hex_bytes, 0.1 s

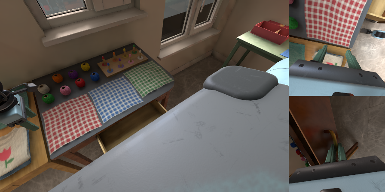R 44 698 170, -41 71 57, 41 70 -58, 10. L -442 465 221, 1 100 0, 58 -1 -82, 60. Base. Head -35 53. Camera 1368, 0 80 60, 100 0 0

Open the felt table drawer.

7F881C7E47C480E810FFF800800800800800800745800800800800800
